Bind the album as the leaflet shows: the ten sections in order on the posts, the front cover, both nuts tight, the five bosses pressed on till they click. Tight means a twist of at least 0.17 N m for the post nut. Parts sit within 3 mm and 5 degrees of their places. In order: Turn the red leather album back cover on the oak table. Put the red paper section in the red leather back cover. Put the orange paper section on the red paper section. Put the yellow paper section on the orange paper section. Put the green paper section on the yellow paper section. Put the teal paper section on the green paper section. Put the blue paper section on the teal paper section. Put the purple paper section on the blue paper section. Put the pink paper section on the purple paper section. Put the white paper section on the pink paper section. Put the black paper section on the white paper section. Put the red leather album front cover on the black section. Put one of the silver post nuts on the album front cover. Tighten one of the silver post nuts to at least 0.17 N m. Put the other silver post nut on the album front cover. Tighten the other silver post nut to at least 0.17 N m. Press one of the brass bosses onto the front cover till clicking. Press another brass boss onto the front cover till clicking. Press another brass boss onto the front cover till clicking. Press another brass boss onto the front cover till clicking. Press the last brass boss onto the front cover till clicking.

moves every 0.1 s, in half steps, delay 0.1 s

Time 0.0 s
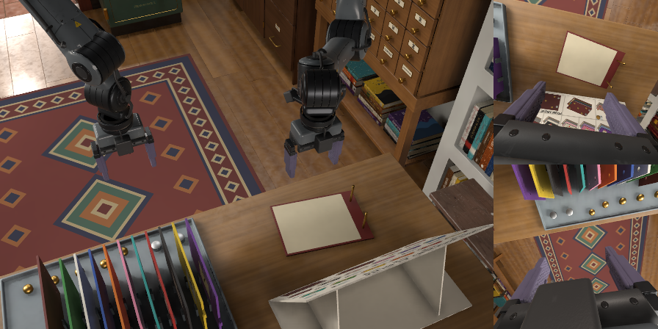C547 R430707437500600500407500464094e385586466 L530708437500600500593500536094e558680518

hold
B499501495
B495502482
B490504465
B486506450
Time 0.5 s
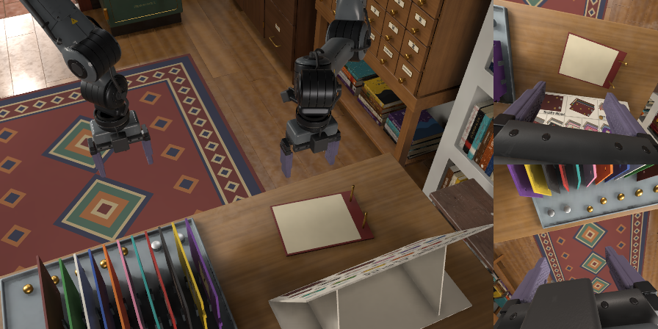C547 R424707443500600500405500469094e380586474 L524708438500600500595500531094e556680517

B483507440
B482508435
B482508435
B484507442
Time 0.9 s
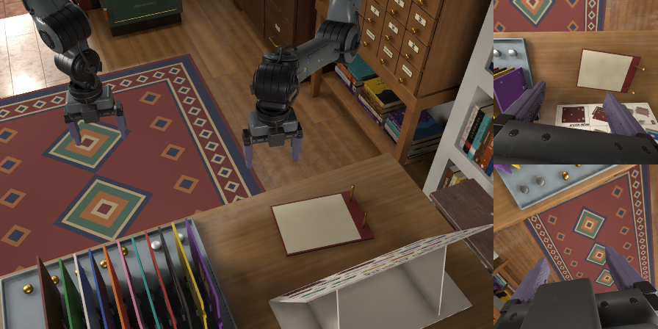C547 R406707468500600500401500488094e369586507 L503708444500600500599500512094e549680516

B487506453
B492504468
B496502485
hold
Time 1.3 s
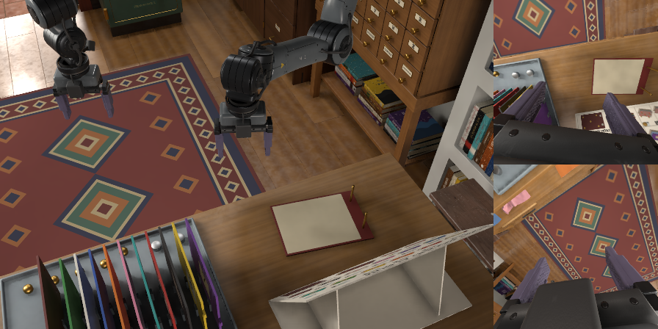C547 R398707483500600500400500498094e366586525 L492708449500600500600500502094e546680515

hold
hold
hold
hold
hold
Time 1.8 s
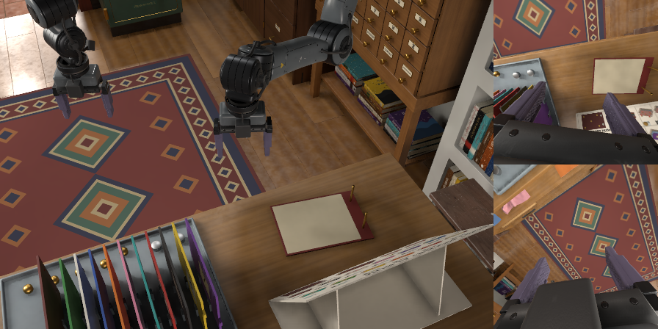C547 R398707483500600500400500498094e366586525 L493708449500600500600500502094e546680515

R497500497498500499500
R494502492494500498500
R491504489492502498500
R489506487490502497500
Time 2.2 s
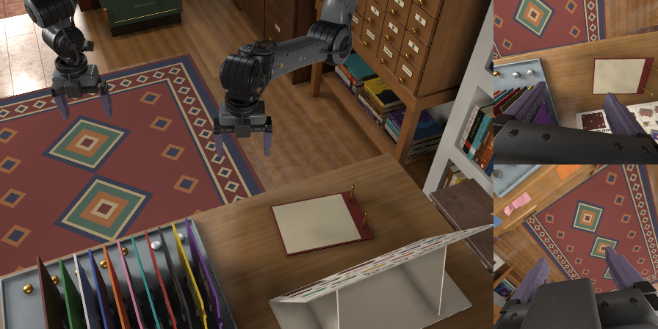C547 R397707482501600497400501498094e365586527 L493708449500600500600500502094e546680515

R488506482487502496500e483524537
R489510480485502496500e482534541
R494514478483500495500e482540543
R499516473481500495500e484546541
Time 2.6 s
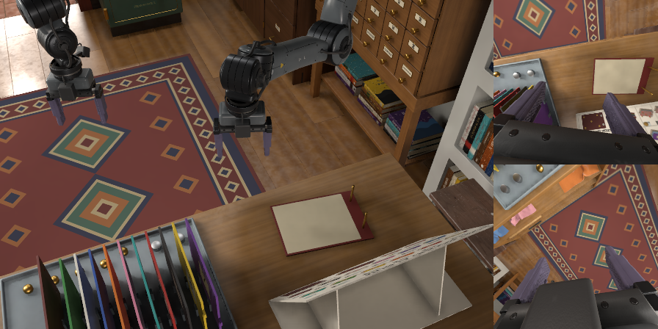C547 R395710477505599485400504499094e361594536 L493708449500600500600500502094e546680515

R505520468481498495500e486554536
R514524464481496495500e489564532 Le499494502
R526526459479496492500e494570527 Le499500502
R540526455479494492500e499574518
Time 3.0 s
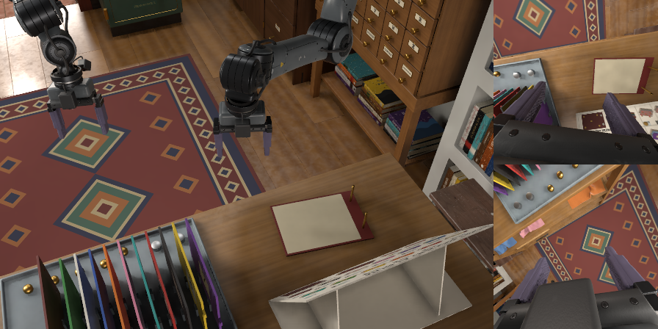C547 R397714471509596473400508496094e359604542 L492708449500600500600500502094e546679516

R551524450479490494500e502574507
R563522445478488496500e510578493
R576516438478486496500e515578483
R586514439480484497500e517574476
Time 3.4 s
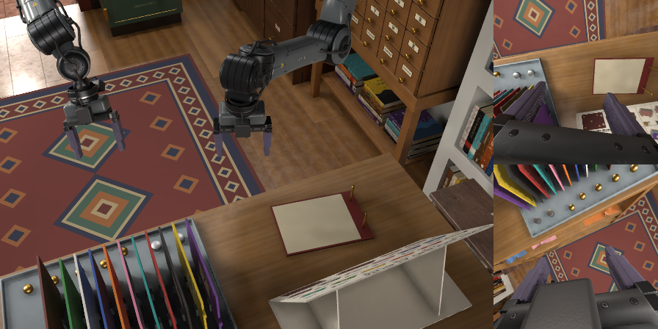C547 R409719459516590459402511487094e359621544 L492708449500600500600500502094e546680516

R592508439480482498500e523566463
R596500438479482500500e527560456
R598492440481480501500e530554452
R594488445482480503500e531544448
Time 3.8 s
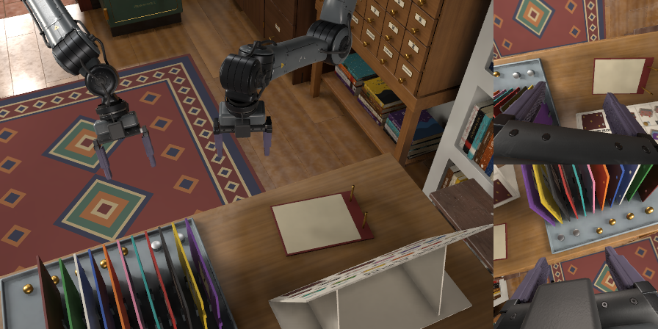C547 R430720445523583449405509471094e365636536 L493708449500600500600500502094e546680516

R591484451482480503500e531534448
R585482457484482504500e531526450
R575482463486484504500e529520454
R565480468486486504500e526514459
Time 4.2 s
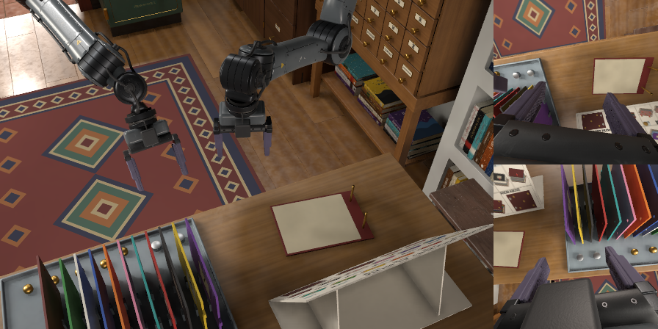C547 R450717435529577443410502457094e371644524 L493708449500600500600500502094e546680516

R555482476488488505500e522510467
R540486482493490504500e516506473
R526492489495492503500e511502482
R514496496
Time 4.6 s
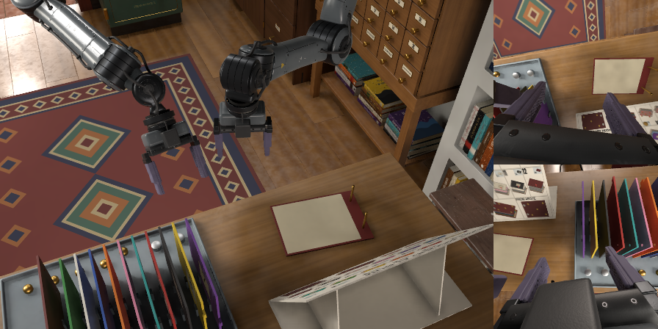C547 R461713430531573440414495449094e377647516 L493708449500600500600500502094e546680516

hold
hold
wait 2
L504500493496502499500
L512502480491504495500
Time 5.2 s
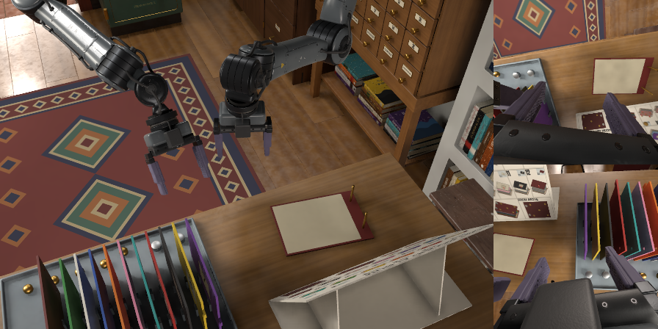C547 R461713430532573440414494449094e377647516 L493708449500600500600500502094e546680516

L519506464483506493500
L527506447474510491500
L535504433466514488500
L539500422460520487500
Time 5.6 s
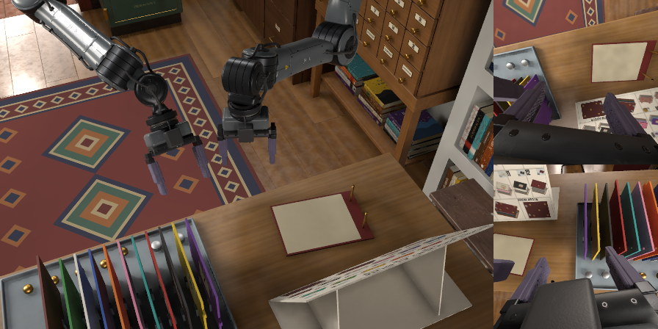C547 R461713429532573440414494449094e377647516 L496709441505599487600495498094e550680513

L539498413456526486500
L537494411454530485500
L535490412452536485500
L533490418454542485500e589482477
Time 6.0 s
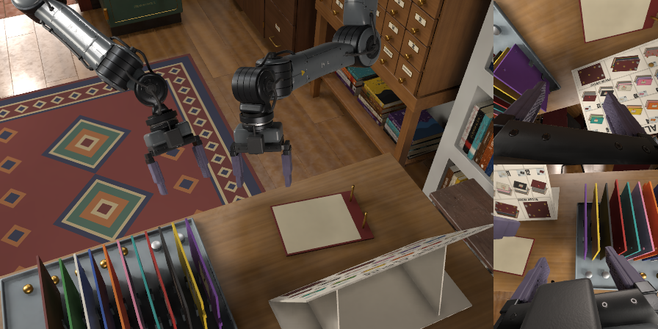C547 R461713430532573440414495449094e377647516 L506708421509587451596479481094e567678507

L530496430460548487500e598474478
L528504445466554486500e599468482
L528514466474558489500e599462488
R500500500 L534526489484558489500e599458495
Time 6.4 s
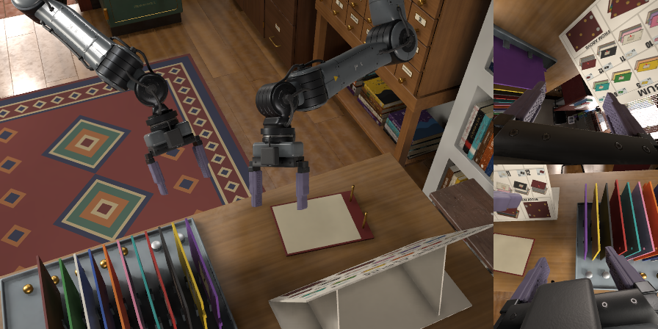C547 R462713429532573440414495449094e377647516 L511707407498570429583462460094e583673503

L545540510494558490500e598452498
L556550530504554493500e595448504
L569556550514550496500e590444511
L579558566522546496500e583442515
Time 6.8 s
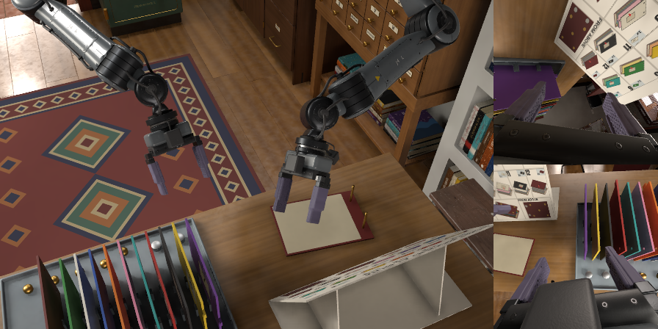C547 R461713429532573440414495449094e377647516 L521715409473567431557453432094e604663503

L590556577528538497500e576444517
L597548585534530499500e569446521
L595538589535524500500e560450523
L590526587533520501500e551452525
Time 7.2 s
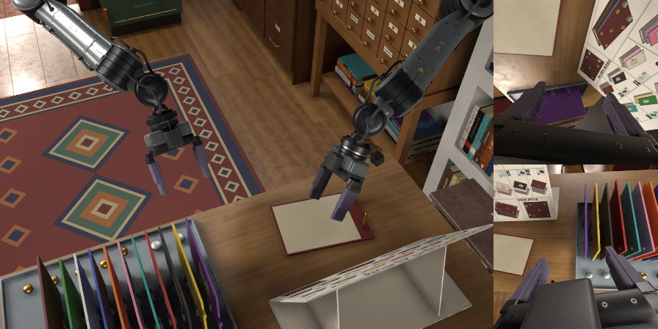C547 R462713429532573440414495449094e377647516 L540727425457579455533468411094e621651507

L583518583532514503500e543458525
L573510574531508502500e535464522
L557506562524506503500e526474518
L543502547518504503500e519480514
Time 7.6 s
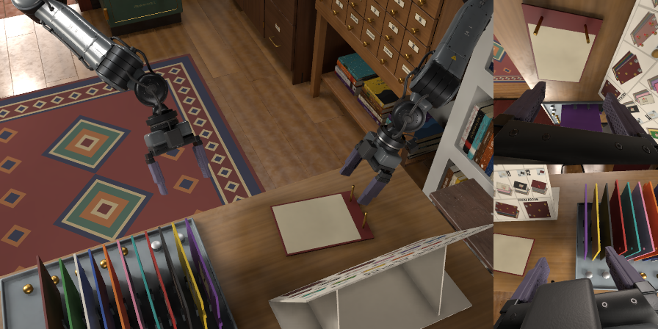C547 R462713429532573440414495449094e377647516 L558731443453586479524490403094e631642512

L527500530512502501500
L513500514
L503500505504500501500
hold
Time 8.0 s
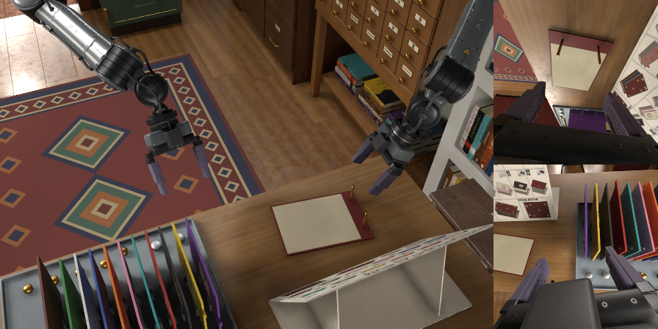C547 R462713429532573440414495449094e377647516 L565731450451587488522499402094e634638515

hold
hold
L500502500500500500460
L500502500500500500460
L500500500500500500460
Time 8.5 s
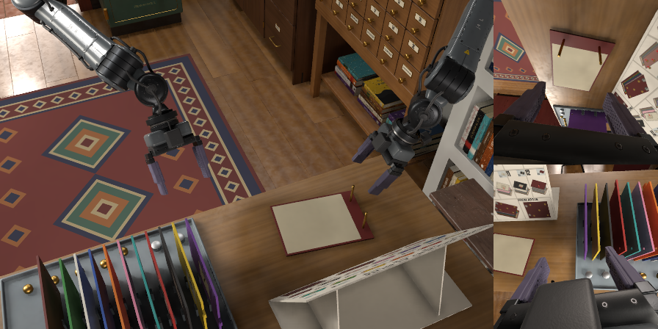C547 R462713429532573440414494449094e377647516 L565731450451586489522500402094e634639515

hold
hold
L500500500500500500460
L500500500500500500469
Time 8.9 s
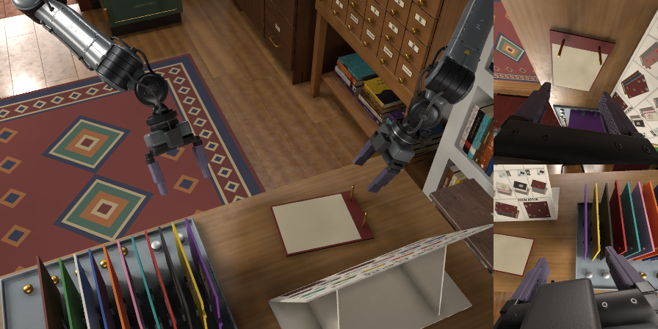C547 R462713429532573440414495449094e377647516 L565731450451586489522500402064e634639515

hold
hold
hold
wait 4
L500506500
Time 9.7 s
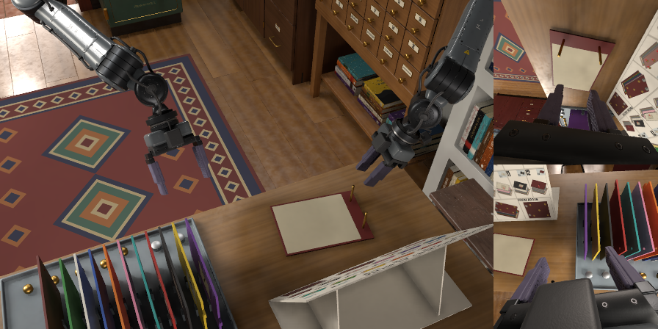C547 R462713429532573440414495449094e377647516 L564731450451586489522500402040e634639515

L500516500
L498530499
L498546499
L496556499
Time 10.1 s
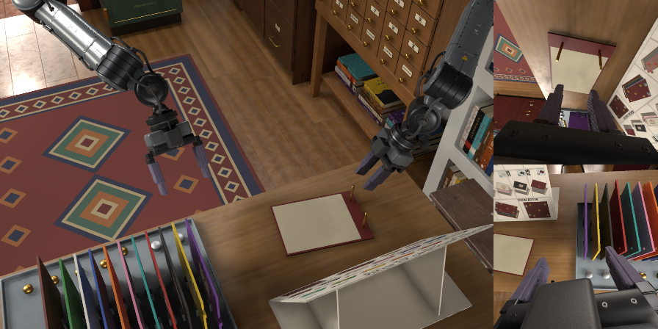C547 R462713429532573440414494449094e377647516 L564736450451586489522500402040e633640514

L496556499499502498500
L498552499
L501546498
L500542500
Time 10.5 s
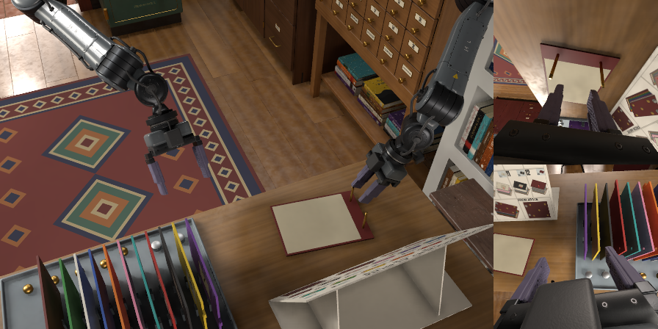C547 R461713429532573440414494449094e377647516 L564748449452587490521500402040e628646512

L498538499
L500534500
L500524500
L502514501
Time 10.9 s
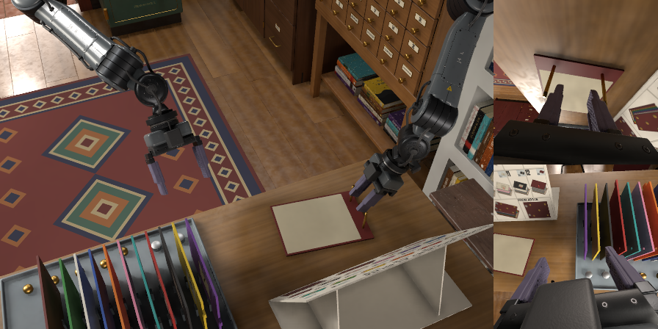C547 R461713429532573440414494449094e377647516 L564756449452587490521500402040e624650511

hold
L500502500
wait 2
L500500500500500500529
hold
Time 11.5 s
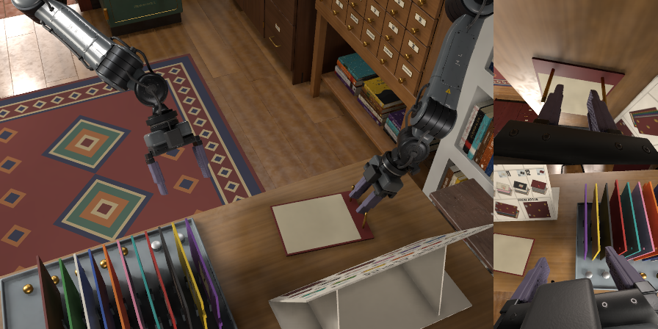C547 R462713429532573440414495449094e377647516 L564757449452587489521500402040e624651511

hold
hold
hold
hold
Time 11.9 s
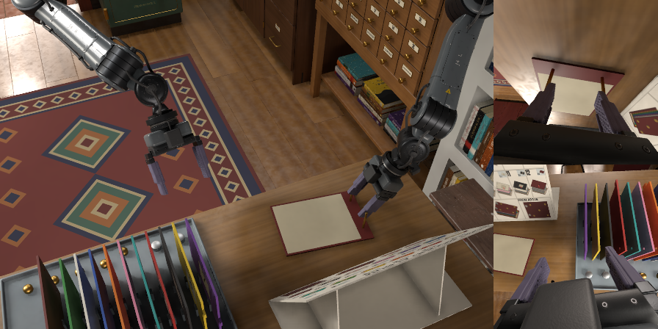C547 R462713429532573440414495449094e377647516 L564757449452587489521500402065e624651511

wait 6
L499500502500496500500
L498498508500490500500
L494498515499482502500
L492500521499472502500e522500531
